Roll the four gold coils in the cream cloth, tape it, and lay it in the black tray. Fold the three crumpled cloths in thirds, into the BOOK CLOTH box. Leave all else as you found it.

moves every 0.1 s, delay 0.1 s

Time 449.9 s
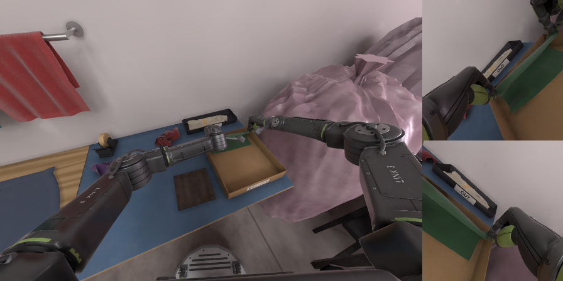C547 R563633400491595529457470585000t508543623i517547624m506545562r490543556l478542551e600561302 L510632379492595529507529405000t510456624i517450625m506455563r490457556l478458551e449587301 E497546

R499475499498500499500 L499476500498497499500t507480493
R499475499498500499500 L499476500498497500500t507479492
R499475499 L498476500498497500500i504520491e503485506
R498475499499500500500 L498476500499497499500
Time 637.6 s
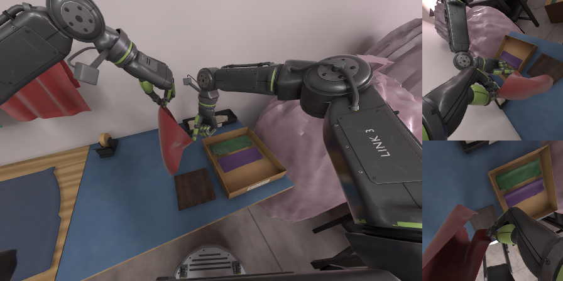C546 R490596343449564442542577548000t511549623i522544623m506545562r490543556l478542551e562531311 L469555341482592535402486485000t515457624i524448626m506449625r490457556l478458551e397535285 E497546

hold
hold
hold
hold
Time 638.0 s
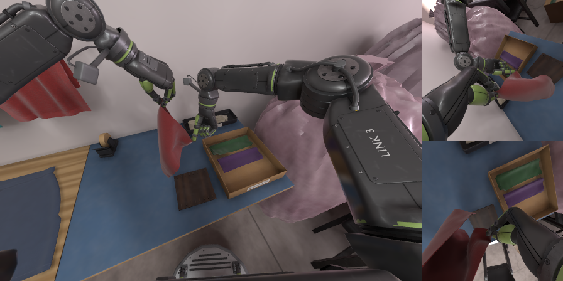C546 R490596343449564442542577549000t511549623i522544623m506545562r490543556l478542551e562531311 L469554341482592535402486485000t515457624i524448626m506449625r490457556l478458551e397535285 E497546

hold
hold
hold
hold
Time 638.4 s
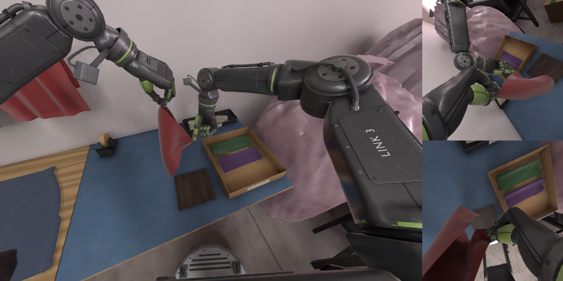C546 R490596343449564442542577549000t511549623i522544623m506545562r490543556l478542551e562531311 L469554341482592535402486485000t515457624i524448626m506449625r490457556l478458551e397535285 E497546

hold
hold
hold
hold
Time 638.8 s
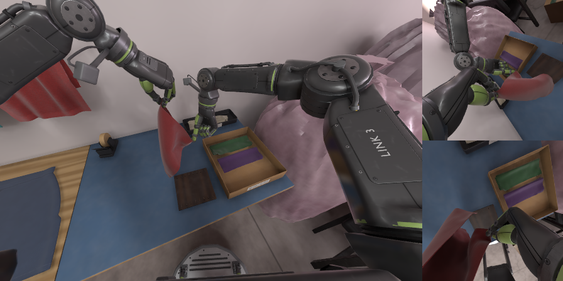C546 R490596343449564442542577549000t511549623i522544623m506545562r490543556l478542551e562531311 L469554341482592535402486485000t515457624i524448626m506449625r490457556l478458551e397535285 E497546

hold
hold
hold
hold
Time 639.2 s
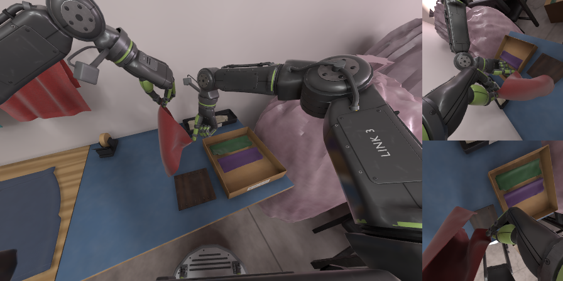C546 R490596343449564442542577549000t511549623i522544623m506545562r490543556l478542551e562531311 L469554341482592535402486485000t515457624i524448626m506449625r490457556l478458551e397535285 E497546

hold
hold
hold
hold
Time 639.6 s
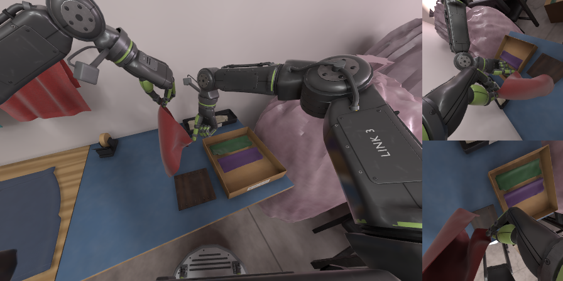C546 R490596343449564442542577549000t511549623i522544623m506545562r490543556l478542551e562531311 L469554341482592535402486485000t515457624i524448626m506449625r490457556l478458551e397535285 E497546

hold
hold
hold
hold
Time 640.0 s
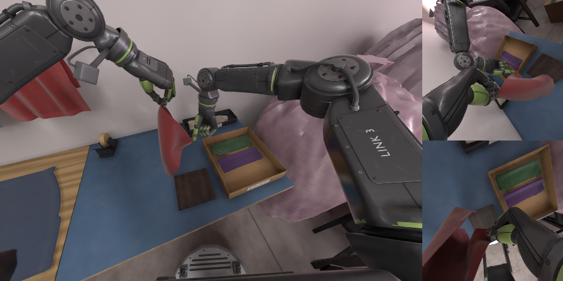C546 R490596343449564442542577549000t511549623i522544623m506545562r490543556l478542551e562531311 L469554341482592535402486485000t515457624i524448626m506449625r490457556l478458551e397535285 E497546

hold
hold
hold
hold
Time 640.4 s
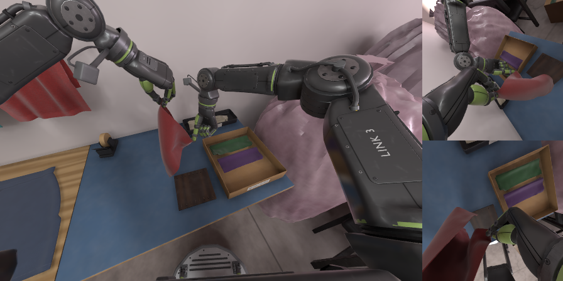C546 R490596343449564442542577549000t511549623i522544623m506545562r490543556l478542551e562531311 L469554341482592535402486485000t515457624i524448626m506449625r490457556l478458551e397535285 E497546

hold
hold
hold
hold
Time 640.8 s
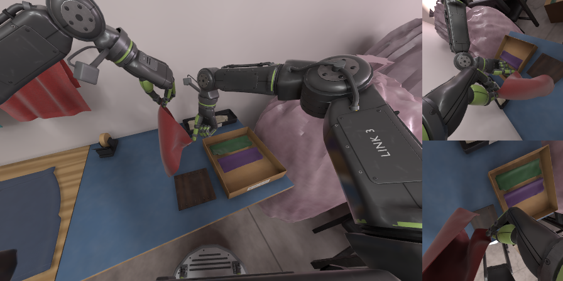C546 R490596343449564442542577549000t511549623i522544623m506545562r490543556l478542551e562531311 L469554341482592535402486485000t515457624i524448626m506449625r490457556l478458551e397535285 E497546

hold
hold
hold
hold
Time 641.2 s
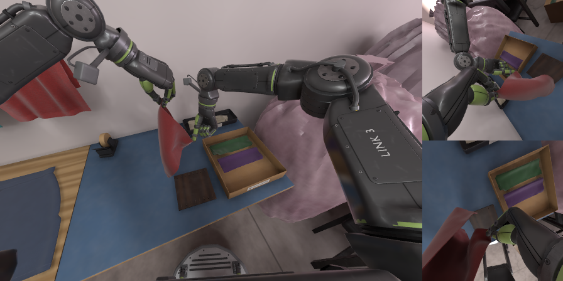C546 R490596343449564442542577549000t511549623i522544623m506545562r490543556l478542551e562531311 L469554341482592535402486485000t515457624i524448626m506449625r490457556l478458551e397535285 E497546

hold
hold
hold
hold
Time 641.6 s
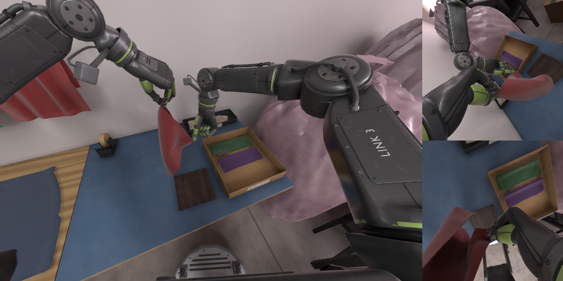C546 R490596343449564442542577549000t511549623i522544623m506545562r490543556l478542551e562531311 L469554341482592535402486485000t515457624i524448626m506449625r490457556l478458551e397535285 E497546

hold
Rt505502500i497498499m500500502r500499501l500499501
Rt504483503i496512503m500498507r500498504l501497503
Rt504471502i496530503m500499507r500499506l501498507
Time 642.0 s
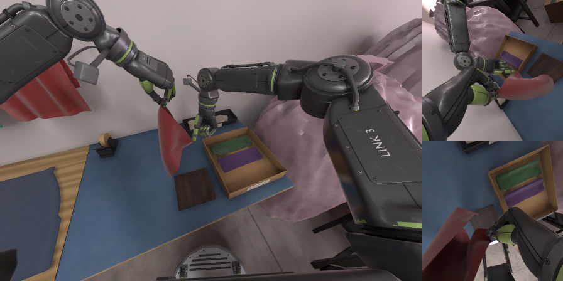C546 R490596343449564442542577549000t509549623i520544624m506545563r490542556l478541551e562531311 L469554341482592535402486485000t515457624i524448626m506449625r490457556l478458551e397535285 E497546

Rt505468501i496534502m500499509r500498508l501498507
Rt508468499i495535498m500500506
Rt502486499i497515498m500500505
Rt501495500i499504500m500500502r500500502l500500501
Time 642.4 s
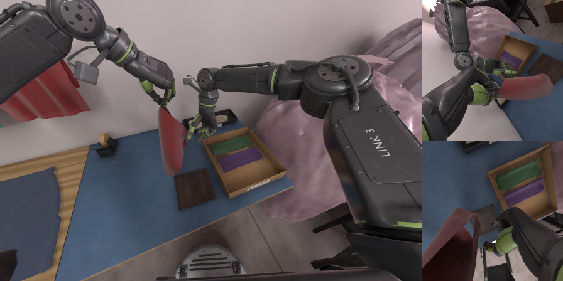C546 R490596343449564442542577549032t515514624i515580625m506544573r490540565l479539559e562531311 L469554341482592535402486485000t515457624i524448626m506449625r490457556l478458551e397535285 E497546

hold
hold
hold
hold
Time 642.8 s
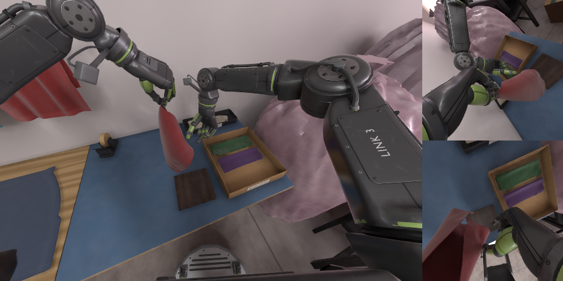C546 R490596343449564442542577549034t515513625i515581626m506544574r490540566l478539559e562531311 L469554341482592535402486485000t515457624i524448626m506449625r490457556l478458551e397535285 E497546

hold
R502499499
R504499500
R508499502501500500500
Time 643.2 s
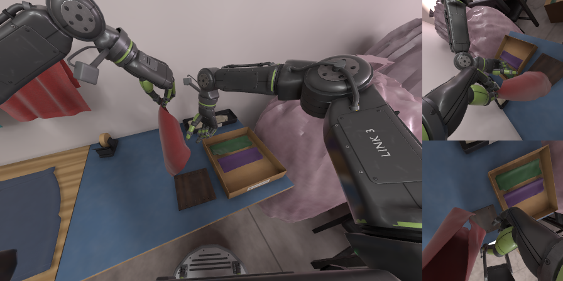C546 R490596344449564442542577549034t515513625i515581626m506544574r490540566l478539559e562531311 L469554341482592535402486485000t515457624i524448626m506449625r490457556l478458551e397535285 E497546

R512498504502500500500
R516498507503500500500
R519498508503499500500
R519499506503498502500
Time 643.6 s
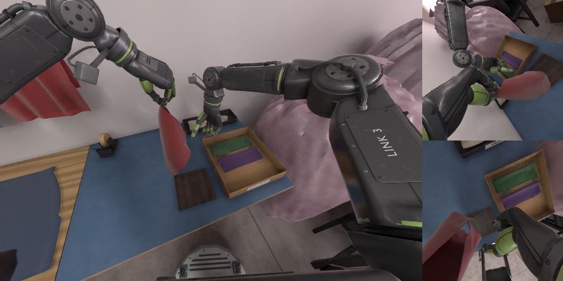C546 R496596346450566444542575551034t515513625i515580626m506544574r490540566l478539559e566530310 L469554341482592535402486485000t515457624i524448626m506449625r490457556l478458551e397535285 E497546

R516499505504498503500
R513499503504498503500
R510499502504498504500
R508499501504498505500
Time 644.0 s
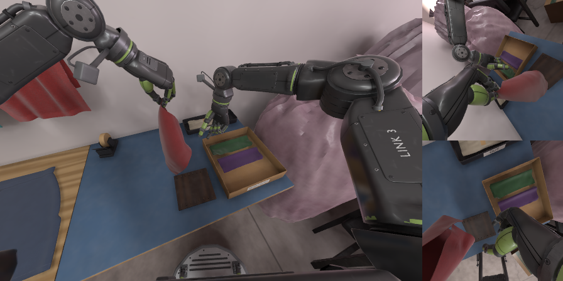C546 R502596349449567446537574556034t515513625i515580626m506544574r490540566l478539559e572530309 L469554341482592535402486485000t515457624i524448626m506449625r490457556l478458551e397535285 E497546

R507500501505498506500e514500497
R507500501505497506500
R507500500506497507500
R506501500506497507500
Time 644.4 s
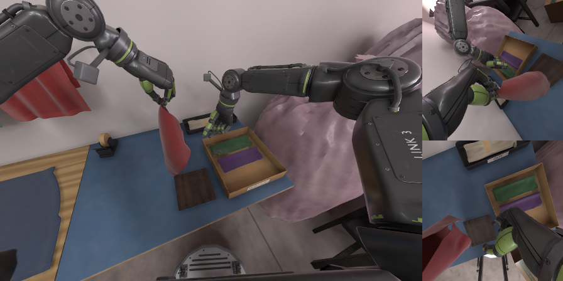C546 R504596350445566449528572563034t515513625i515580626m506544574r490540566l478539559e579530308 L469554341482592535402486485000t515457624i524448626m506449625r490457556l478458551e397535285 E497546

R506501500506497507500
R506501500506496508500
R506502500507496508500
R506502500507496509500
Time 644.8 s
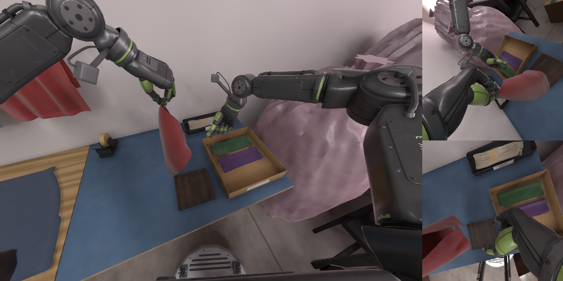C546 R506597350440564452517569571034t515513625i515580626m506544574r490540566l478539559e587533306 L469554341482592535402486485000t515457624i524448626m506449625r490457556l478458551e397535285 E497546

R505502500507496509500
R505503499507496510500
R504503499508496510500
R505504499509495511500
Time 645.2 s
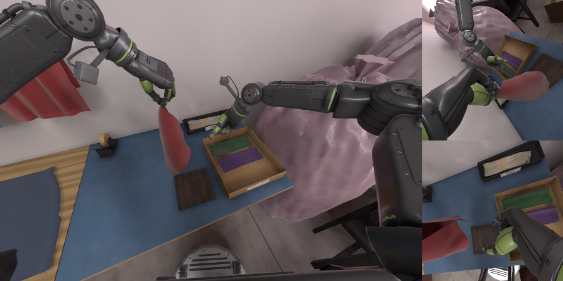C546 R508599351434561455503562579034t515513625i515580626m506544574r490540566l478539559e595538304 L469554341482592535402486485000t515457624i524448626m506449625r490457556l478458551e397535285 E497546

R504503499509495511500
R503504499508495512500
R502504499508494513500
R503505499509494513500
